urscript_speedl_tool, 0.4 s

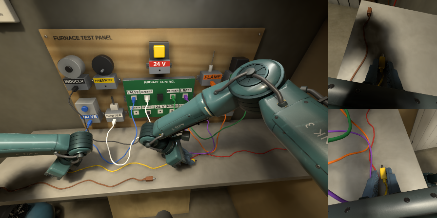R 100 455 306, 69 72 7, 11 -1 -99, 20. L -397 461 266, -71 70 1, 3 1 100, 20. Base. Head 0 35. Camera 477, 0 58 81, 100 0 0

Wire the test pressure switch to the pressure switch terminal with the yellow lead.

speedl(in_tool([0.000, 0.001, 0.002, 0.00, 0.00, 0.00]), a=5) # right
rq_move(255) # right
speedl(in_tool([-0.002, 0.001, 0.002, -0.02, -0.01, 0.00]), a=5) # left
rq_move(255) # left
set_base([0.000, 0.000, 0.000])
set_head([0.00, 0.00])
